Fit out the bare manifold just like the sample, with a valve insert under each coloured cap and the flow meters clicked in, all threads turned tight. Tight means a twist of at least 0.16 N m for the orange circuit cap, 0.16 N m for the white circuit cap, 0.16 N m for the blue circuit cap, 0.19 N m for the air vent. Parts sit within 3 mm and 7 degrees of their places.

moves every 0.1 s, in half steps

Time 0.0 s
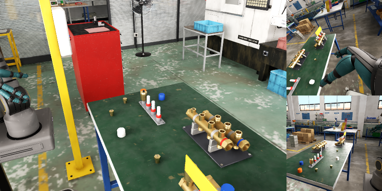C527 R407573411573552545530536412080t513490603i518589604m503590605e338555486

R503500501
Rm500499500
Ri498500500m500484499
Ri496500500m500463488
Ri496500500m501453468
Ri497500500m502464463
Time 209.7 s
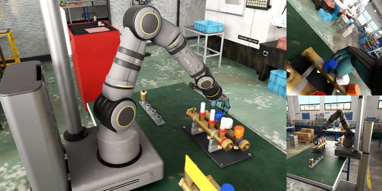C527 R573631454499600501592500539026t513519604i521558606m505558605e497530418

R499500498497558499500
R499500498496564500500e430540614
R499498498497568499500
R501498497496580500500
R501498497496604500500
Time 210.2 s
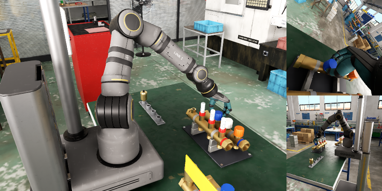C527 R573631454499600502600501494026t514519604i520559606m505558604e484538439

R500496500496626500500
R500496500497642497500
R498498501497642497500t501529490m499489496
R497498499496626500500
R497498497496598501500
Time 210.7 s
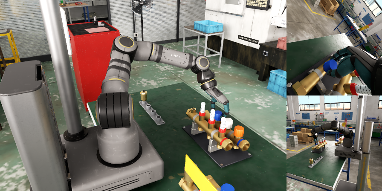C527 R573631454501600502554501416026t506519604i520556605m505558605e481564459

R494498496496560501500t511529490i498485495m499487495
R494498496496530501500
Rt515529490m499486495
hold
Rt516529490i496486495
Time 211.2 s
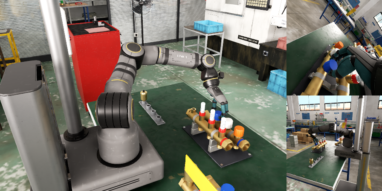C527 R573631454501600500530500405025t505519604i522555605m505558605e487569461

Rt513525492i496488496m500489496
Rt506511499i498495499m500495499
Rt499500500i500501500m500501500
Rt500499500m500501500
Rt500499500i500501500m500502500
Rt500498500i500502500m500503500
R500498500500502500500t500496500i500504500m500505500
Rt504492500i500511499m500510500
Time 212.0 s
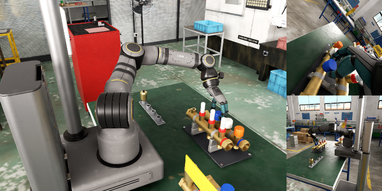C527 R572631454500600500530500405032t504515604i523559605m505562605e487569461

Rt506492500i498512499m500510500
Rt506495500i498508500m500506500
Rt504498500
R501496497t503500500m501500500
R501490497i499499500
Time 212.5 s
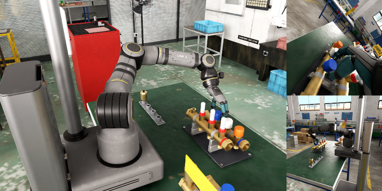C527 R572630454500600500529500404049t511508604i521570605m505570605e487569461

R501480497
R500464500500498500500
R497448508500490500500m499500500
R487436522501474502500
R473434541500452500500
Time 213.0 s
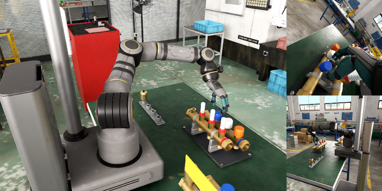C527 R572623455500600500534500406048t512509604i520570605m505570605e485565459

R457444565500426500500
R440458582500404500500
R430474595500390500500
R424488600500384500500
R422494600500382500500e427436437
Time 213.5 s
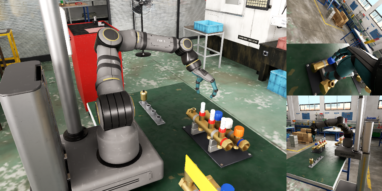C527 R560614472500600500585500447048t512509604i520570605m505570605e466552452

R422496600500382500500
R422496600500382500500
R418498597500382500500
R413502595501382502500
R407504591501382502500
